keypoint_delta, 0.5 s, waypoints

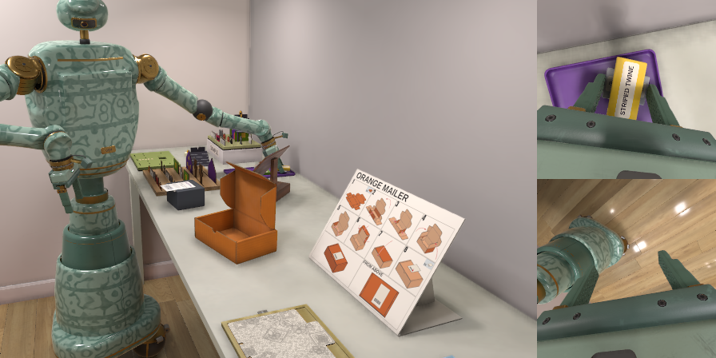R -603 544 1453, 13 98 12, 4 12 -99, 90. L 78 631 2207, 47 88 -1, -3 1 -100, 61. Base. Camera 1456, 1 30 96, 100 -3 0

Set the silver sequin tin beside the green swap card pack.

R500500500 L479451493505500511495502502 B500500500
